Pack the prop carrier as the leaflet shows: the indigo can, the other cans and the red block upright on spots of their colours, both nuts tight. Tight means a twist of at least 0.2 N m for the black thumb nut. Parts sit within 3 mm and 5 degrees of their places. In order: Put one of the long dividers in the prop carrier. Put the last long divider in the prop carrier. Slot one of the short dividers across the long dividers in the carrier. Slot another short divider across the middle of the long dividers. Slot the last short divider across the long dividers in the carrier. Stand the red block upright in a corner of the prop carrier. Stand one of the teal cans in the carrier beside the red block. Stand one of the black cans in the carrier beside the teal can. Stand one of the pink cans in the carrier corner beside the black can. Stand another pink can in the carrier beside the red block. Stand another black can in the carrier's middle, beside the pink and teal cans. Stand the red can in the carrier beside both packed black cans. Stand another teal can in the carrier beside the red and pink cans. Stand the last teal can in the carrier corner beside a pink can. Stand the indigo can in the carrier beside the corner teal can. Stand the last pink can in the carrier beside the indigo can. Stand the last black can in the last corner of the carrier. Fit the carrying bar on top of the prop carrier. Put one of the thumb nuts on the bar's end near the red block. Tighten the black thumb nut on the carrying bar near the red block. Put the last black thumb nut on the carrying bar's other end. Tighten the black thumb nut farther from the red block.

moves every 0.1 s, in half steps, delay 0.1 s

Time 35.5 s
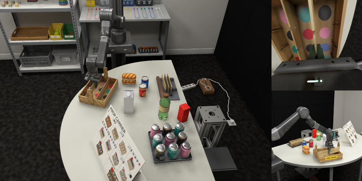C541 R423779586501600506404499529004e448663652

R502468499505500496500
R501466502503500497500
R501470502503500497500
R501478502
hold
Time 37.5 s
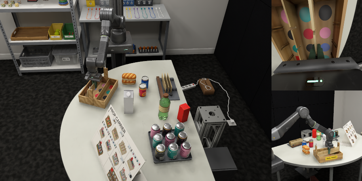C541 R423782586501600501404501528004e448663652

R503500501
hold
hold
hold
R501492502499500498500
hold
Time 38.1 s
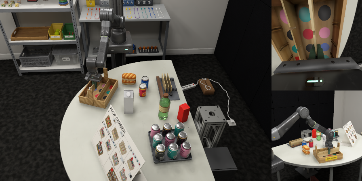C541 R424783586501600500404501528004e448663652

R501494502500500500500
hold
R501492502499500498500
hold
R501494502500500500500
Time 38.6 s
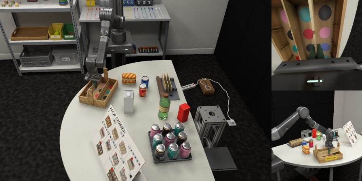C541 R423782586502600500404502528004e448663652

hold
hold
R501498502501500502510
hold
hold
hold
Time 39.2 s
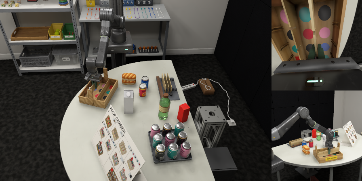C541 R423782586501600501404501528014e448663652

hold
R501500504
hold
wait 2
R499498492494500502500
R497496482491500505500
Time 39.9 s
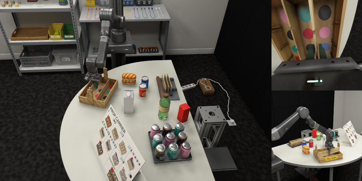C541 R423782586501600500404501528014e448663652

R492490469488500507500
R489486459485500506500
R485484454482500504500
R484482452482502504500
R487482454482502504500
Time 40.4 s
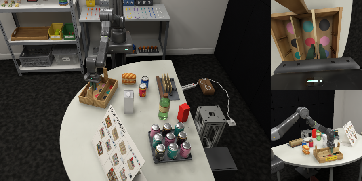C541 R420779574496599486404500529014e448664651

R488484456485500506500
R489486466489500504500
R493490477491500504500
R496492491
R501496497
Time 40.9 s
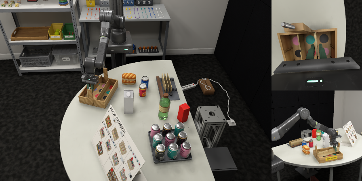C541 R417777565492597477404499529014e448666650

hold
hold
R501498502500500500486
hold
hold
hold
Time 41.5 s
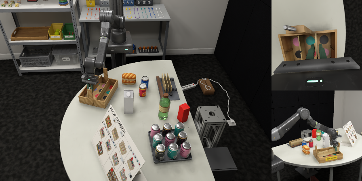C541 R417777565492597477404499529004e448666650

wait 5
R499498503
R499500503500502500500
R497502503
R497504503502502499500
R497508503504502499500
R497512503506502500500
